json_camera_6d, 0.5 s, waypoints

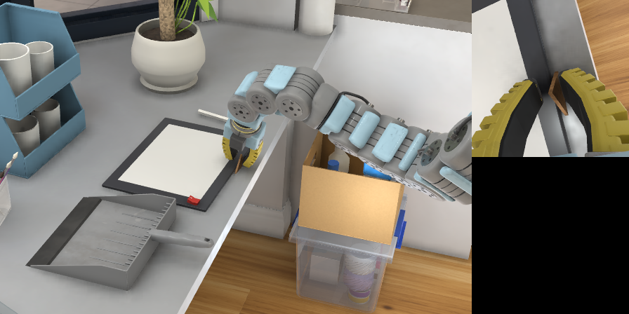R 9 3 1817, -9 56 82, 90 39 -17, 21. Camera 1826, 2 -84 -54
{"arm": {"position": [0.009, 0.003, 1.817], "rotation": [0.417, -0.730, 0.542, 0.905, 0.391, -0.169], "gripper": 0.021}}

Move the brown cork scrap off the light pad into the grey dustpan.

{"arm": {"position": [0.008, 0.005, 1.818], "rotation": [0.417, -0.730, 0.542, 0.904, 0.394, -0.166], "gripper": 0.000}}
